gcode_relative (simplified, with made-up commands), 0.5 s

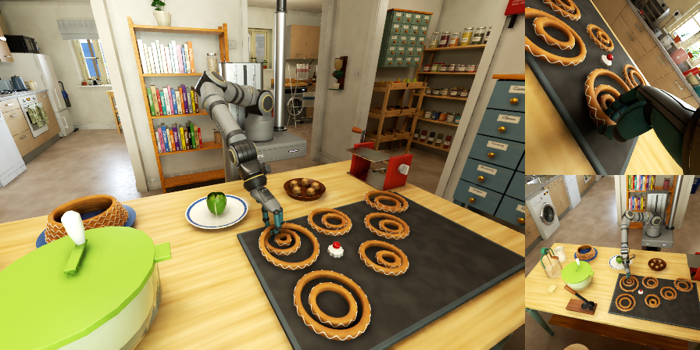R 549 -169 38, 0 0 -100, 97 26 0, 18, tips 12 24 104, 18 55 106, 4 55 106. Base. Camera 1024 -396 433, -84 36 -41, 39 92 -1

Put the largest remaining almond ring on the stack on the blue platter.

G91 G1 X-0.2 Y-0.1 Z-2.3 A0.0 B0.0 C0.0 S0.0
M100 (thumb) -0.1 4.4 -0.1
M100 (index) 0.0 -7.3 -1.0
M100 (middle) 0.0 -6.5 -0.8
